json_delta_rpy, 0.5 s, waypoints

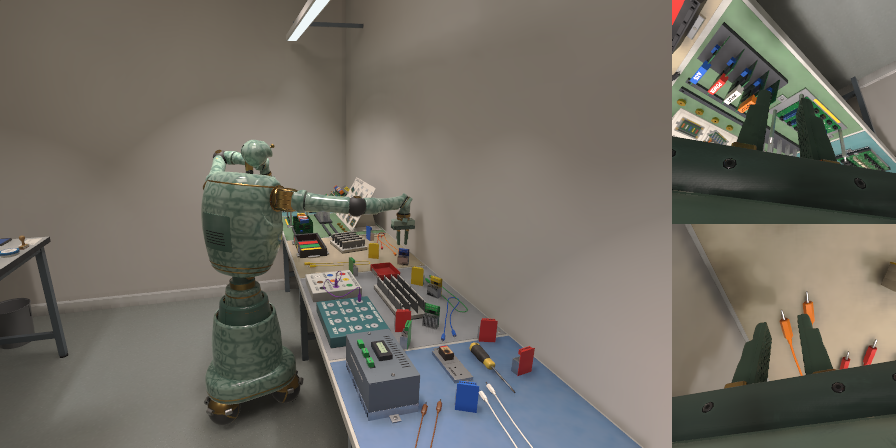R 500 -637 73, -1 0 -100, -66 75 1, 27. L 406 128 241, 31 -5 -95, 18 98 0, 26. Base. Camera -1279 -1374 730, 81 52 -28, 54 -84 -1

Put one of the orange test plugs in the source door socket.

{"right": {"position": {"x": 14.9, "y": 8.2, "z": -61.1}, "rotation": {"roll": -0.5, "pitch": -0.6, "yaw": 0.1}, "grip": 0.20}, "left": {"position": {"x": -0.2, "y": 0.1, "z": 0.0}}}
